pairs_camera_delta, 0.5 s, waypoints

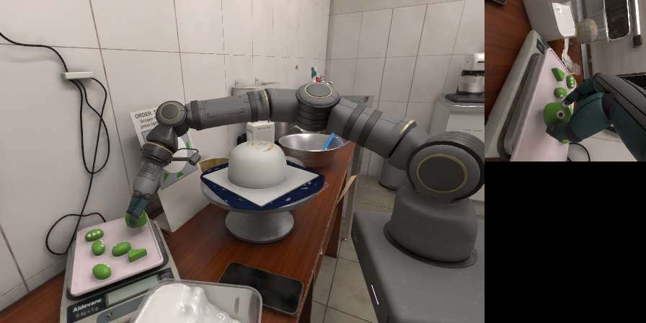R -214 110 512, -41 86 31, 2 35 -94, 17, tips 13 19 104, 12 61 105, 5 36 57. Base. Camera 1182, -3 -93 -35

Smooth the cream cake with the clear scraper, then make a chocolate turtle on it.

position x=+3 y=-14 z=-6 grip=-15 thumb thumb_x=+0 thumb_y=+5 thumb_z=-1 index index_x=+1 index_y=-6 index_z=-1 middle middle_x=+0 middle_y=+1 middle_z=-2 | base forward=+0 left=+0 turn_left=+0.0
